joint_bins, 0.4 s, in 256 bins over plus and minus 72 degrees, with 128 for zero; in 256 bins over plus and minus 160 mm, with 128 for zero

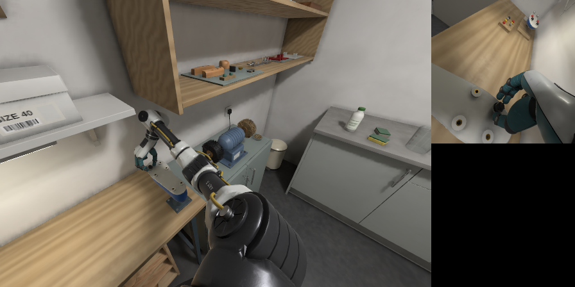R joints 45 40 68 69 -108 -70, 506 -436 1026, -1 0 -100, 35 94 0, 23, tips 15 28 124, 24 66 125, 7 65 125, -10 40 66, -21 39 59. Torso joints 417. Base. Camera 28 -86 1535, 31 -74 -60, -92 -39 1

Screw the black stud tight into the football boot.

126 129 130 130 130 130 36 128 132 128 128 124 128 128 123 128 128 128 128 128 128 128 128 128 128 128
